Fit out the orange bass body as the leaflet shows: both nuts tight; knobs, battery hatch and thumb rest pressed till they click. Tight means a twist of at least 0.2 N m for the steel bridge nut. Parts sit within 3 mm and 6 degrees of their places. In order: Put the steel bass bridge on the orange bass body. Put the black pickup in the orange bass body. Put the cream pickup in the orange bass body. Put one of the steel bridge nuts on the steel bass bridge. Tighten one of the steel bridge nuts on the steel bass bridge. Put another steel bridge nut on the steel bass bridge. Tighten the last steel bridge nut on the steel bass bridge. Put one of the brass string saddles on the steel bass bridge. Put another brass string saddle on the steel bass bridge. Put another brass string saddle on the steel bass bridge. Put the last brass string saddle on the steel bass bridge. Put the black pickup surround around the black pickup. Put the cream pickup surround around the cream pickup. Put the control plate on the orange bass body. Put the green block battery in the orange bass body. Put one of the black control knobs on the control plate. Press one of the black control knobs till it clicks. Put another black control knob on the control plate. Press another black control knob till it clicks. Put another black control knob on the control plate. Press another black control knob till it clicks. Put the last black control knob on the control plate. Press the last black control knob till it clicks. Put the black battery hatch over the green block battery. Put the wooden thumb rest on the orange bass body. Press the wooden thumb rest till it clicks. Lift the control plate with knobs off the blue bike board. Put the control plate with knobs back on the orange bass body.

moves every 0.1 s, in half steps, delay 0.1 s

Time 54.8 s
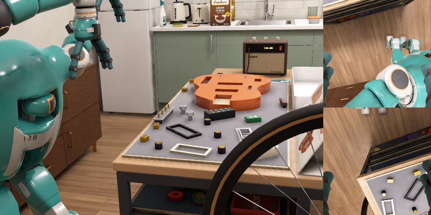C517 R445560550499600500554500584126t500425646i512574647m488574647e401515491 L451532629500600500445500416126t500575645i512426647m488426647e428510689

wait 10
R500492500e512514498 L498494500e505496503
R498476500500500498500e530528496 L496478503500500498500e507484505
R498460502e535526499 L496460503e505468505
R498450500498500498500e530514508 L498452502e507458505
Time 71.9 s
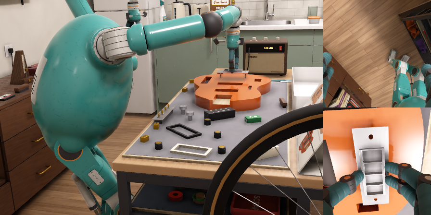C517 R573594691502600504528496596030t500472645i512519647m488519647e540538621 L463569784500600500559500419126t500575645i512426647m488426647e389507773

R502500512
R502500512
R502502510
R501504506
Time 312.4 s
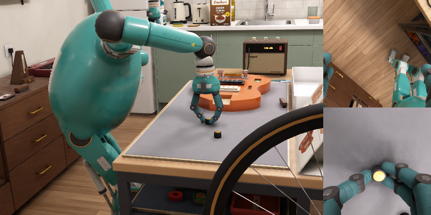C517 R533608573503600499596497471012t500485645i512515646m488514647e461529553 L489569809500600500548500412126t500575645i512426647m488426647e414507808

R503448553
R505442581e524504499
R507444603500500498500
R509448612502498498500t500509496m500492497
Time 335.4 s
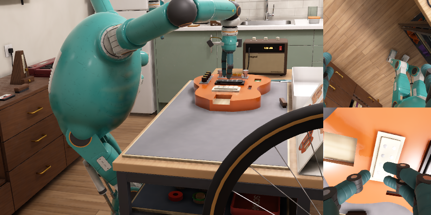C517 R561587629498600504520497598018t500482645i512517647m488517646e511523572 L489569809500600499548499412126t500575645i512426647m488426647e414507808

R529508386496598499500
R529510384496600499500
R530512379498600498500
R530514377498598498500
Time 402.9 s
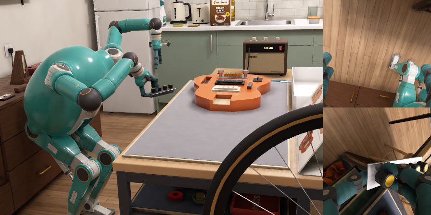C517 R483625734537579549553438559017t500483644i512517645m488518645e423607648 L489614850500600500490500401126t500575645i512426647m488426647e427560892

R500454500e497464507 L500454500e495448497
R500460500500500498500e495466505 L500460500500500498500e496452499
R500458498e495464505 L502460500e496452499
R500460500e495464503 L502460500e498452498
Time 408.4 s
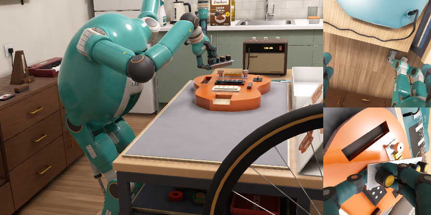C517 R545583672537579550553439559017t500483645i512517646m488518645e479569592 L551572788500600499490499400126t500575645i512426647m488426647e488510829

hold
hold
hold
R500500500500500500500
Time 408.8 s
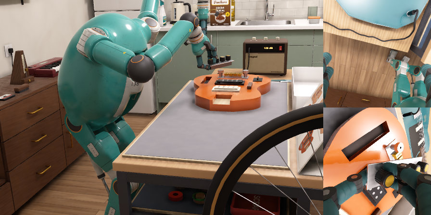C517 R545584672537579550553439559017t500483645i512517645m488518645e479569592 L551572788500600500490499400126t500575645i512426647m488426647e488510829

hold
hold
hold
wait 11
R493500485500498500500
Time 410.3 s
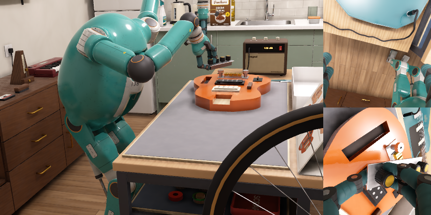C517 R546584672536579549553439559017t500483645i512517645m488518645e479569592 L551572788500600500490499400126t500575645i512426647m488426647e488510829

R485500466500496498500
R476502442500494498500
R468502427500492500500
R466504415500490500500
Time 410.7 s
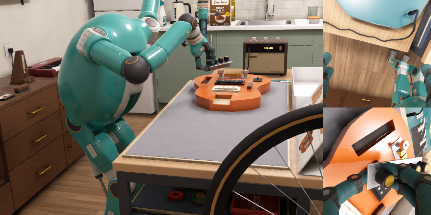C517 R542584663535579550551439561017t500483645i512517645m488518645e470570586 L551572788500600499490499400126t500575645i512426647m488426647e488510829

R463504412500490498500
R463504410500490498500
R463504410498488500500
R463504410498488500500
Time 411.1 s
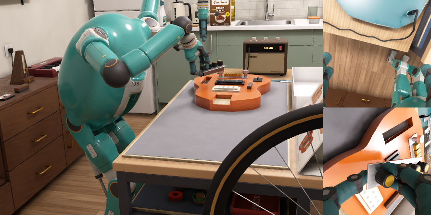C517 R534585644532579552545439565017t500483645i512517645m488518645e454570578 L551572788500600499490499400126t500575645i512426647m488426647e488510829

R463504410500488498500
R463504410500488498500
R463504410498488500500
R465502409498488500500
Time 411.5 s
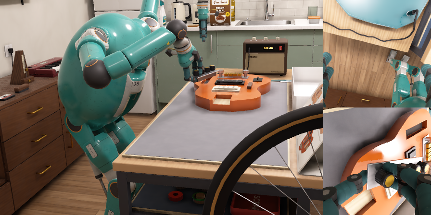C517 R526586624528579555539439569017t500483645i512517645m488518645e441568575 L551572788500600499490499400126t500575645i512426647m488426647e488510829

R465502409498488498500
R463504410500488498500e460484494
R463504412500490500500
R465504411498490500500
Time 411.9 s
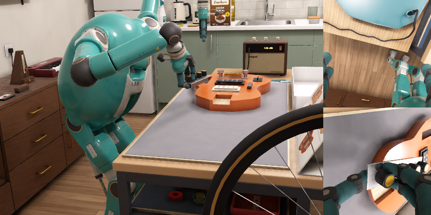C517 R517587604524579556533439572017t500483645i512517645m488518645e432565574 L551572788500600499490499400126t500575645i512426647m488426647e488511829

R466504415498490498500
R470512425500492498500
R475522438500494500500
R482538455
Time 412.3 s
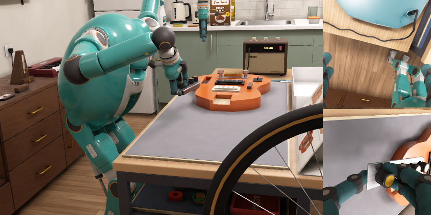C517 R510589587521579557527439574017t500483645i512517645m488518645e430565574 L551572788500600499490499400126t500575645i512426647m488426647e488511829

R490550469498498500500
R494560483
R497560495
R500552498e493516504
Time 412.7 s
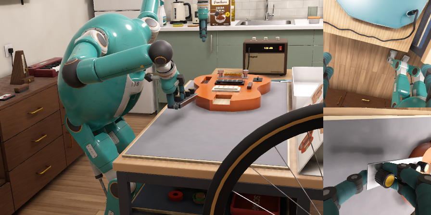C517 R508599582520580557526440575017t500483645i512517645m488518645e429568574 L551572788500600499490499400126t500575645i512426647m488426647e488511829

R500536500e496512503
R500518500e498504500
hold
hold
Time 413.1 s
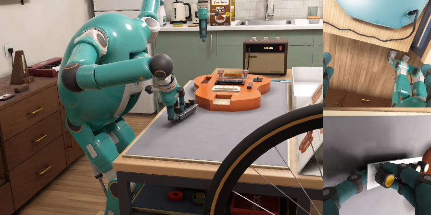C517 R508608581519580557527440575017t500483645i512517645m488518645e427571575 L551572788500600500490500400126t500575645i512426647m488426647e488510829

hold
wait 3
R500500500
R500502498
hold
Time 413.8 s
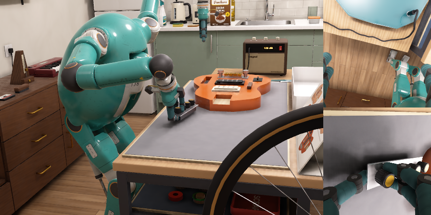C517 R508607581520580557527440576017t500483645i512517645m488518645e427571575 L551572788500600500490500400126t500575645i512426647m488426647e488510829

R500504498502500500500
R500504500
hold
R500502500
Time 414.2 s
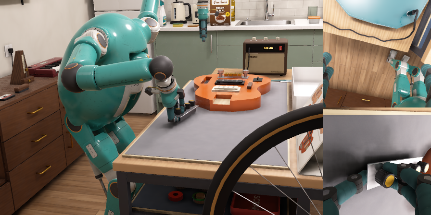C517 R508608581520580557527440575017t500483645i512517645m488518645e428571575 L551572788500600500490500400126t500575645i512426647m488426647e488510829

R500502500
R500502500
R500502500
R500502500i500491497
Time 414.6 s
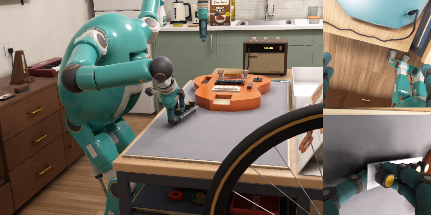C517 R508609581520580557527440575017t500483645i512517645m488518645e427571575 L551572788500600500490500400126t500575645i512426647m488426647e488510829

hold
hold
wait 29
R500500502
R500502502
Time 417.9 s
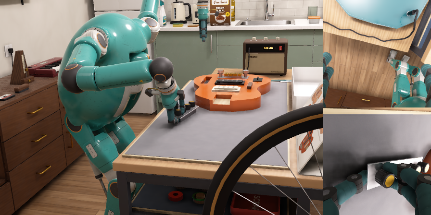C517 R508609581520580557527440575017t500483645i512517646m488518645e427572575 L551572788500600500490500400126t500575645i512426647m488426647e488510829

hold
R500504500500498500500
hold
R500500500500500500500i500490496
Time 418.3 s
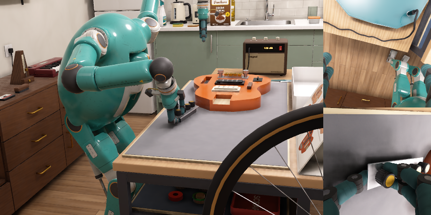C517 R508609581519580557526440576017t500483644i512517646m488519645e428572575 L551572788500600500490499400126t500575645i512426647m488426647e488510829

Rt500513495
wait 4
Rt500509497i500493498m500490497
R500500502t500503499i500498499m500497499
Rt500499500i500501500m500501500
R500500500t500499500i500501500m500501500
hold
R498498498t500498500i500501500m500501500
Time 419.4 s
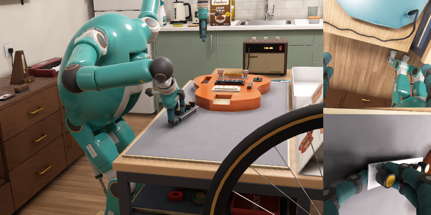C517 R508609581519580557526440575020t500482644i512519646m488521645e428572575 L551572788500600499490499400126t500575645i512426647m488426647e488510829

Rt500493500i500505500m500504500
R498496498t500491500i500506500m500506500
R500496498t500489501i500507500m500508500
R499496496t500488502i500506501m500505501
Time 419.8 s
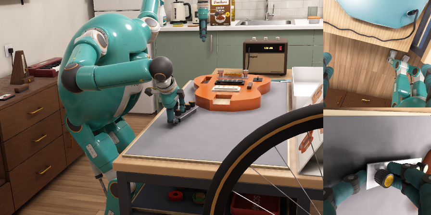C517 R508608581519580557526440575031t500477644i512524646m488526645e427571575 L551572788500600499490499400126t500575645i512426647m488426647e488510829

R497498496t500486502i500506501m500505501
R497498496t500485501m500504501
R497498496t500484501i500505500m500505501
R497498496t500484501i500504500m500505501
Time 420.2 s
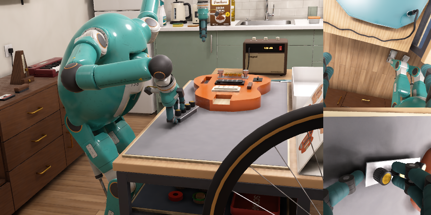C517 R508607581520580557526440575044t500469644i512530647m488531646e427571575 L551572788500600499490499400126t500575645i512426647m488426647e488510829

R497498496t500483501i500505500m500505500
R495496495t500484501
R494490493
R494480493
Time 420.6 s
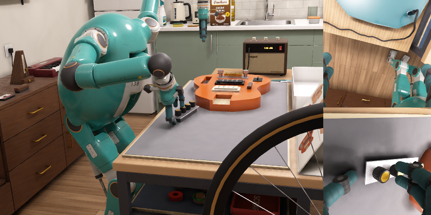C517 R507605580520580557526440576059t500459645i512535647m488535647e427570575 L551572788500600499490499400126t500575645i512426647m488426647e488510829

R497470496500504502500
R501466504497516507500t500504500
R504468509494532511500t500504500i500495500m500495500
R508472517493548518500t500512500
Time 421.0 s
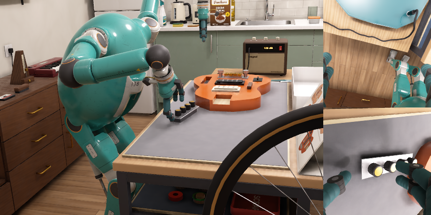C517 R507599580522582553538443573062t500455645i512534647m488535647e425565574 L551572788500600500490499400126t500575645i512426647m488426647e488510829

R509478523492560522500t500512500i500495500m500495500
R512484528489572527500t500512500i500495500m500495500
R517488531488580531500t500511500i500495500m500495500
R520492535488584531500t500505500
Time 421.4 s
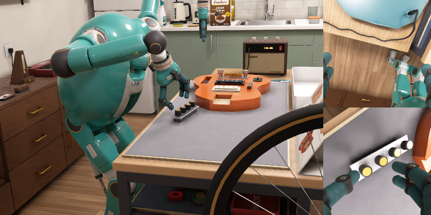C517 R510595586527591533579460547043t500469646i512528647m488529647e421556574 L551572788500600500490500400126t500575645i512426647m488426647e488510829

R520496537488586531500t500501500i500499500m500499500
R520500537488586531500t500506499i500495499m500495499
R522502536490582531500t500502500i500499500m500499500
R521506534491574526500t500507498i500495499m500495499
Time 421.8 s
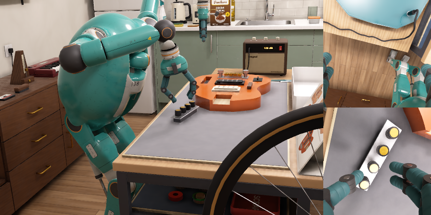C517 R514595593517598510598483493034t500474645i512524646m488525646e432556574 L551572788500600500490500400126t500575645i512426647m488426647e488510829

R519508533491566524500t500499500i500502500m500501500
R516508529492554520500e570502510
R513508524495540515500e549486508
R507504513497522507500e521486504
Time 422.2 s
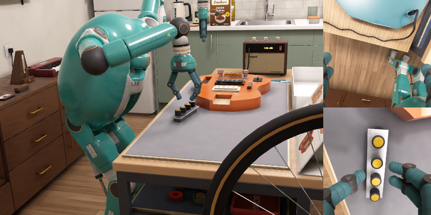C517 R517597599504600499590496456035t500473645i512525646m488525646e447556575 L551572788500600500490500400126t500575645i512426647m488426647e488510829

R503502504
R500500500500500500500
hold
R500500500
R500504500t500504500i500496500m500496500
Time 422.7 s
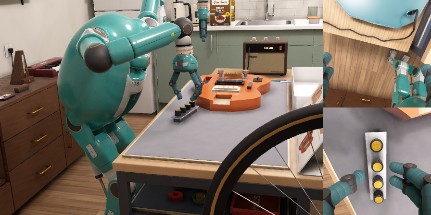C517 R518597599503600498588497453035t500473645i512526646m488526646e447556575 L551572788500600500490499400126t500575645i512426647m488426647e488510829

R500520502500502500500t500503500i500498500m500499500
R502534502500504500500t500508498i500494499m500494499
R502538502t500502500i500499500m500499500
R500532500t500507498i500494499m500494499
